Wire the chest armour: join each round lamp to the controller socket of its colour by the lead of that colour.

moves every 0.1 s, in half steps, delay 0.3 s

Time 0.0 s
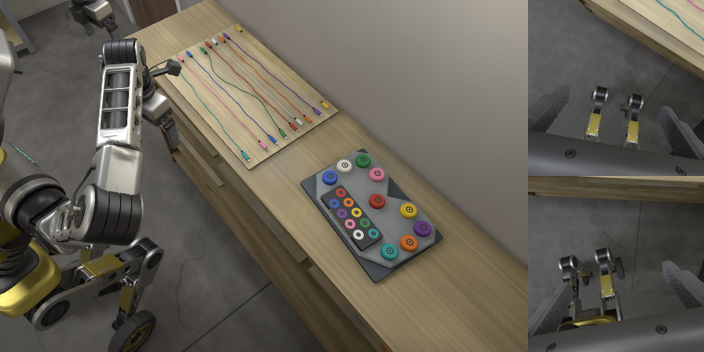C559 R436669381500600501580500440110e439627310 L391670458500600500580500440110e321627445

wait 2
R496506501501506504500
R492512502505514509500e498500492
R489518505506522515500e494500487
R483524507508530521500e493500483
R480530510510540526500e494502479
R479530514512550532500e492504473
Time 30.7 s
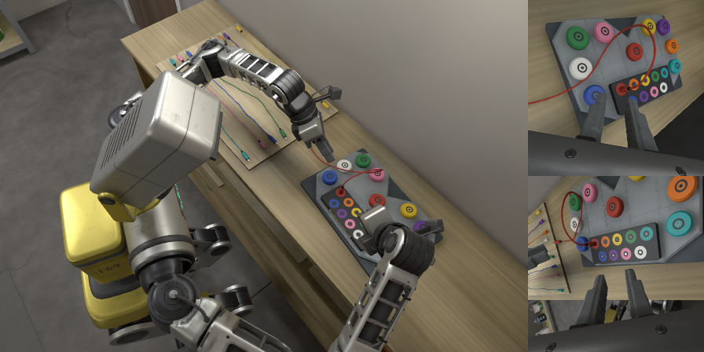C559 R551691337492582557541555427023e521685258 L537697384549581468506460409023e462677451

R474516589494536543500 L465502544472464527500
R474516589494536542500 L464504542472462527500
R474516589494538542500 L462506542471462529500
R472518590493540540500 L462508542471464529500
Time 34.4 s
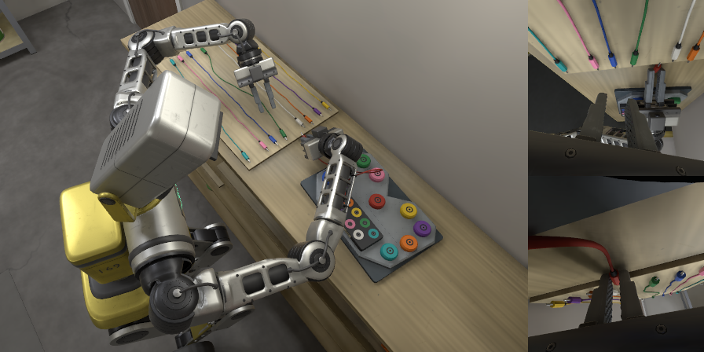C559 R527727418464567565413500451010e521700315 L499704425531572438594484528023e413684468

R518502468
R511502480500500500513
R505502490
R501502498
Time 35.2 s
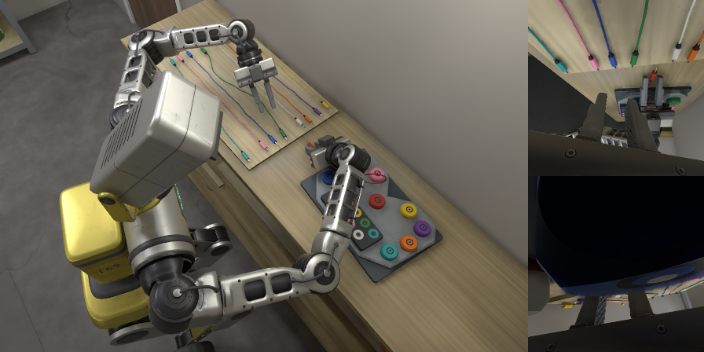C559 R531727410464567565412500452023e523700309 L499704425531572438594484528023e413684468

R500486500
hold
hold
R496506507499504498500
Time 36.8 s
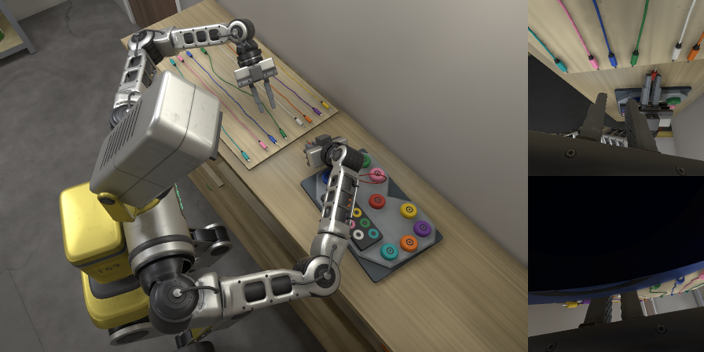C559 R530727412470567567409500459010e523701307 L499704425531572438594484528023e413684468

hold
R502486499 L504502499
R504468499497496497500 L508500498
R505448494494490485500 L511496495
R509442489489484476500 L512492492498500501500
R519438480484480467500 L516494489496498501500
R527440471480476462500 L517500489495494504500
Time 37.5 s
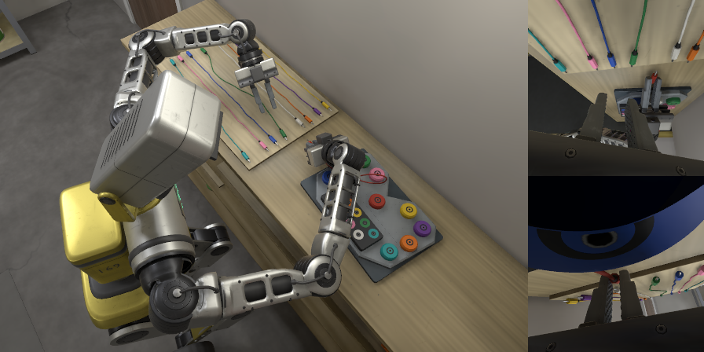C559 R530723412470569566410502457010e524696308 L500704425531572438594484529023e415684468

R531446464479474458500e504424507 L518504490495492504500
R536454458479474458500 L515506494493492504500
R538462453479474458500 L513506494492492502500
R537470449477474459500 L511508495492494502500
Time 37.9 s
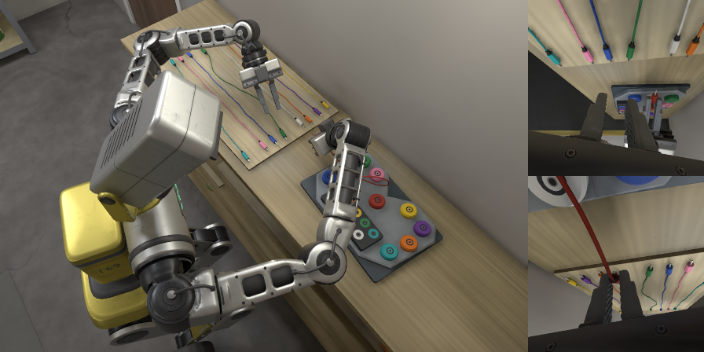C559 R535710407480583553420517442010e525681311 L504703423532570436594486531023e418685468

R539474449477474459500 L509508495492494502500
R539476449477474459500 L510508497490492503500
R541480448478474461500 L510510499490492503500
R540484446478472461500 L510510499492492502500
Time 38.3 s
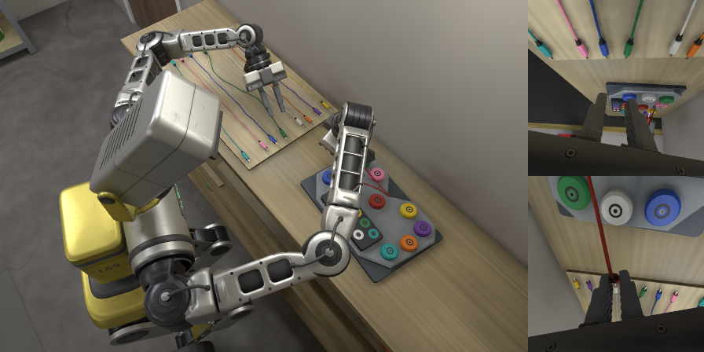C559 R543702396499593536441529425010e525671309 L507704422533568434592490537023e419686468

R540488446478472461500 L510512499492494502500
R540490446478472461500e501476462 L508514500490494501500
R540492446478472461500 L506516500490494501500
R540494446479470463500 L504516501492494500500
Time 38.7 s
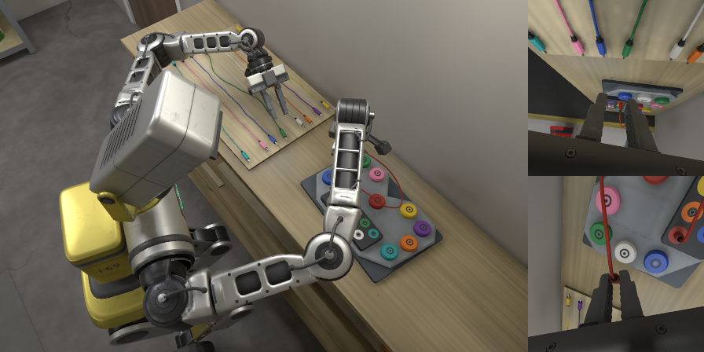C559 R552698385522595523467529410010e526666303 L509706421536564432590494543023e419687468

R542500446479470463500 L504518501491496498500
R543506448479472463500 L504522501491496498500
R538518453479472464500 L502522501494496500500
R532530459482474468500 L502520499496498499500
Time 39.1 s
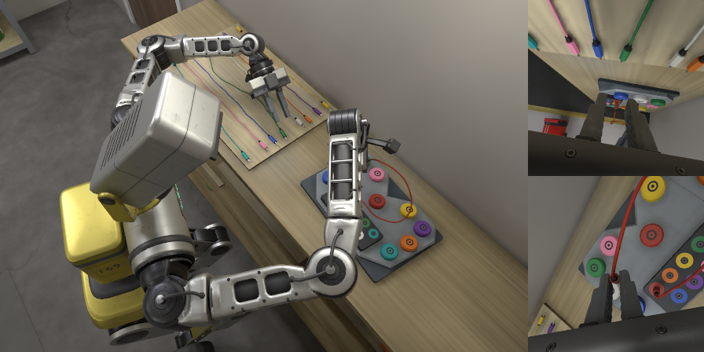C559 R560697373544588515495519402010e526663293 L510710421538559429588498547023e418689467

R523544470487480477500e501514462 L502518499
R514550483491488484500 L500516500498500501500
R506544492 L500510500
R501532498499498498500 L500506500
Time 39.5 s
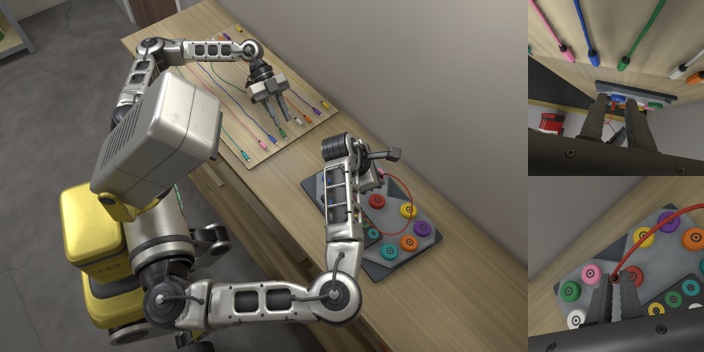C559 R568702364563577514518504402010e527665284 L511714421540556427588500548023e417690467

R500514500
R500504500
hold
hold
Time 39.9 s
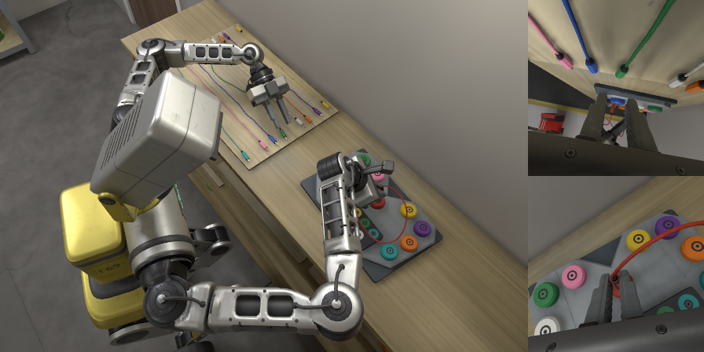C559 R569710362566574515522500402010e527668282 L511716421540555427588500548023e417691467

hold
hold
hold
R500502500
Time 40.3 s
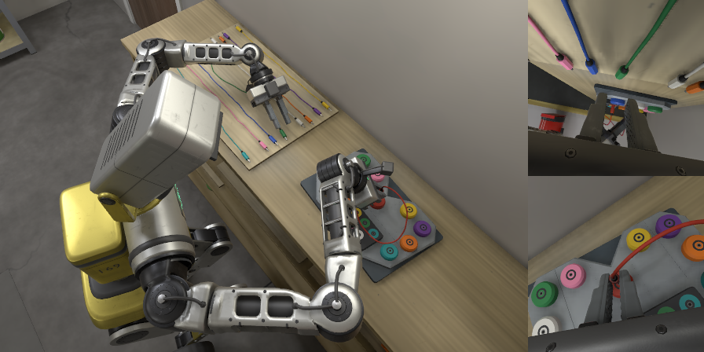C559 R569710362566574515522500402010e527668282 L511716421540555427588500548023e417691467

R500504500
R502508499
R502512499
R502512499
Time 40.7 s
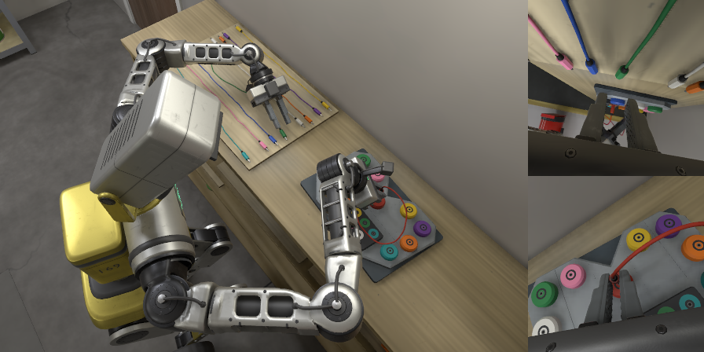C559 R569710362566574515522500402010e527668282 L511716421540555427588500548023e417691467

R500510500
R500506500
R499504498
R499504498
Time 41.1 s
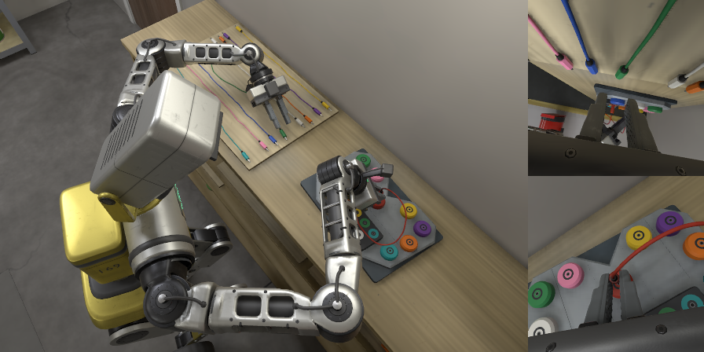C559 R570712362566574515522500402010e527670282 L511716421540555427588500548023e417691467

R500506500
R500506500
R500506500
R500510500
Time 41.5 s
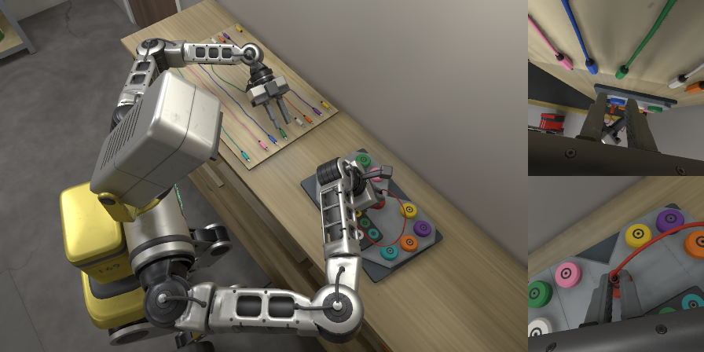C559 R570713362566574515522500402010e527670282 L511716421540555427588500548023e417691467

R500516500
R500520500
R500526500
R500530500
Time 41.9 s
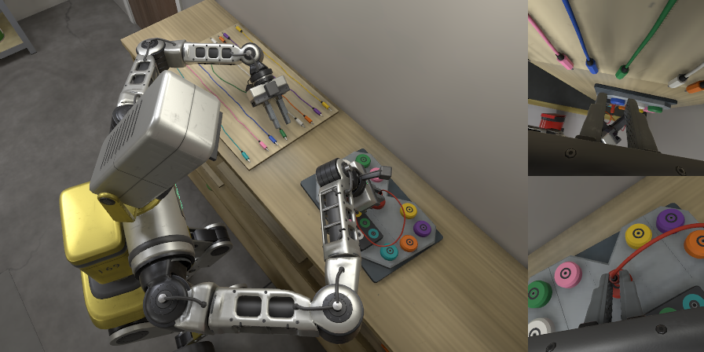C559 R570714362567573515522500402010e527670282 L510716421540555427588500548023e417691467

R500536500
R500540500
R500546500
hold
